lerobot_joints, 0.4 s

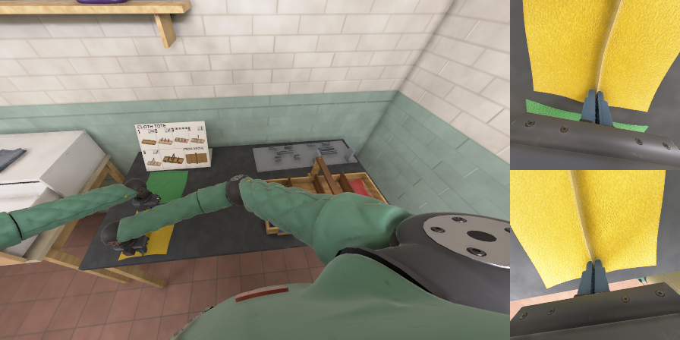R joints 53 -11 -97 71 55 -79 102, 550 382 14, 0 0 -100, -24 -97 0, 3. L joints 67 47 -103 87 -107 59 34, 755 334 14, 0 0 -100, 23 97 0, 3. Torso joints 926. Base. Head -20 48. Camera 138 -20 863, 62 -23 -75, -34 -94 1
{"right_j1.pos": 53.4, "right_j2.pos": -10.5, "right_j3.pos": -97.2, "right_j4.pos": 71.3, "right_j5.pos": 55.0, "right_j6.pos": -79.4, "right_j7.pos": 101.5, "right_grip.pos": 2, "left_j1.pos": 66.7, "left_j2.pos": 47.2, "left_j3.pos": -103.5, "left_j4.pos": 87.4, "left_j5.pos": -107.2, "left_j6.pos": 59.4, "left_j7.pos": 33.5, "left_grip.pos": 2, "t1.pos": 926.0, "forward.pos": 0.0, "left.pos": 0.0, "turn_left.pos": 0.0, "pan.pos": -20.1, "tilt.pos": 48.0}

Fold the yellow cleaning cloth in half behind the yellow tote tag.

{"right_j1.pos": 53.7, "right_j2.pos": -10.4, "right_j3.pos": -97.0, "right_j4.pos": 71.8, "right_j5.pos": 55.0, "right_j6.pos": -79.8, "right_j7.pos": 101.7, "right_grip.pos": 4, "left_j1.pos": 66.9, "left_j2.pos": 47.4, "left_j3.pos": -103.4, "left_j4.pos": 87.9, "left_j5.pos": -107.0, "left_j6.pos": 59.8, "left_j7.pos": 33.5, "left_grip.pos": 5, "t1.pos": 925.7, "forward.pos": 0.0, "left.pos": 0.1, "turn_left.pos": 0.0, "pan.pos": -20.1, "tilt.pos": 47.9}
